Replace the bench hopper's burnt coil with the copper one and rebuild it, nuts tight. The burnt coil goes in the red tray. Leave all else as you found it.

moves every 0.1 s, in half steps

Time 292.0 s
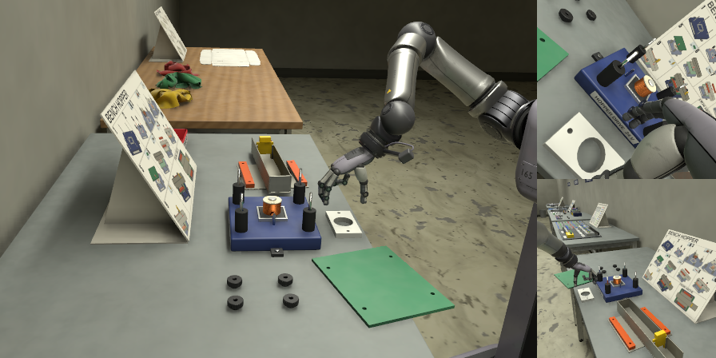C523 R544615505500600500400500491070t512498605i520581605m506581605r491534555e590539572

hold
hold
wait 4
R499500498
hold
hold
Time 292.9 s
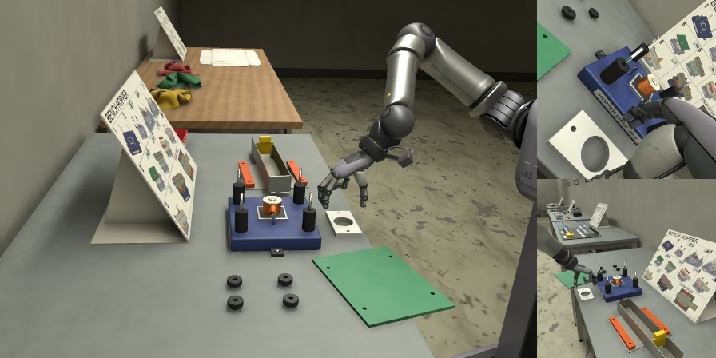C523 R543616504500600500400500491070t512498605i520581605m506581605r491534555e590539572

hold
R504514499
R506530500
R506542500
R504544501
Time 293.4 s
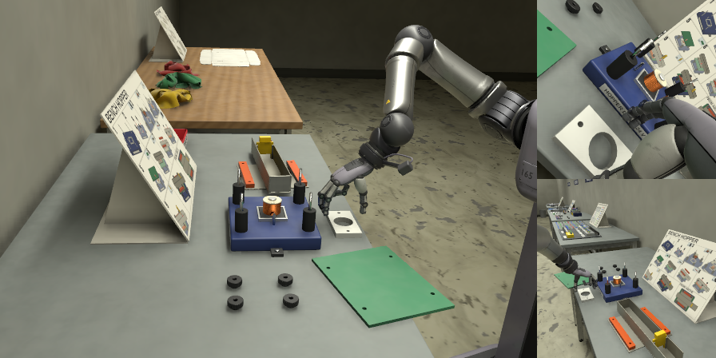C523 R544621505500600500400500491070t512498605i520581605m506581605r491534555e589541571

R502544499
R502538499
R502526499
R502512499
hold
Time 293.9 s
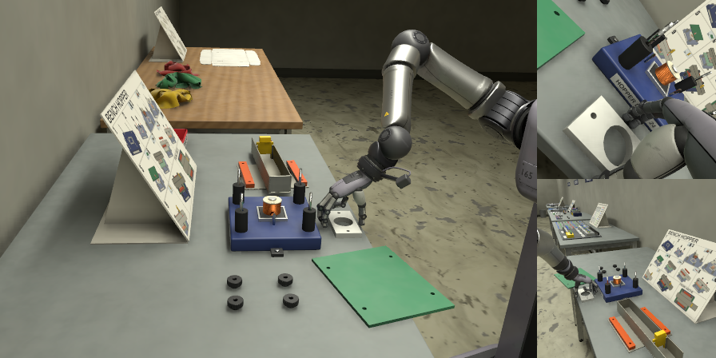C523 R544627505500600500400500491070t512498605i520581605m506581605r491534555e586543569

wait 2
Rt500507500i500489501m500491501
Rt500511500i500488501m500487501
Rt500511500i500494500m500488500
Rt500503500i500501500m500495500
Rt501505500i499497500m500498499
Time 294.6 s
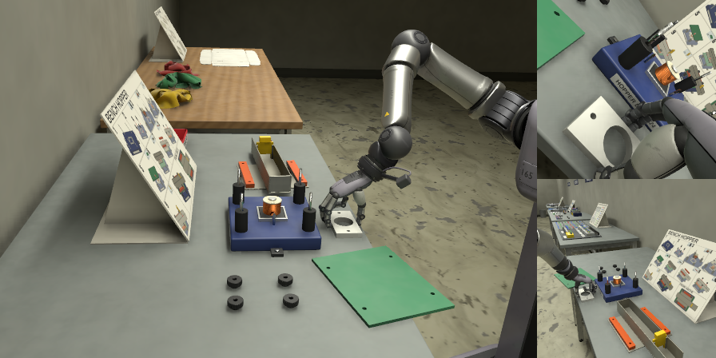C523 R544627505500600500400500491054t512506605i520573605m506572606r491534555e586543569

Rt501520498i499489499m500491498r500500498
Rt502533493i499482498m499484496
Rt503537491i499482497m499482495r500500497
R501488497t503538490i498480497m499480495e501500508
R501466497r500500498
R501432497t503535491i499481497m500481496r500500498
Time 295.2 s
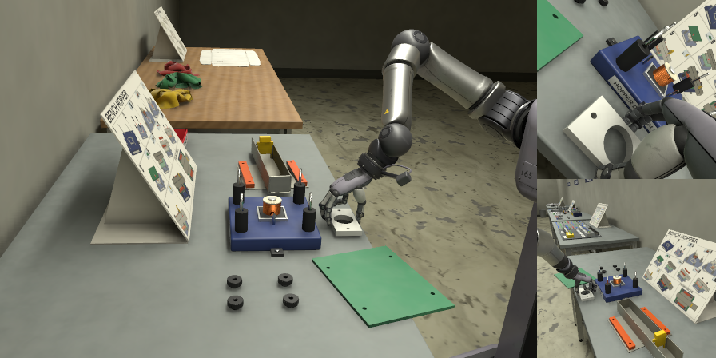C523 R544626505500600500400500491050t512508605i519570605m505570605r491534552e587543570

R502398499t502530494i499484498m500485497r500500498
R495376497t501523496i500487499m500488498r500500498e536462526
R482368497t500517498i499490500m500491499r500501498e532468521
R456382494t500513499i500493500m500493499r500501498
R421412490t500511499i499494499m500494499r500501498
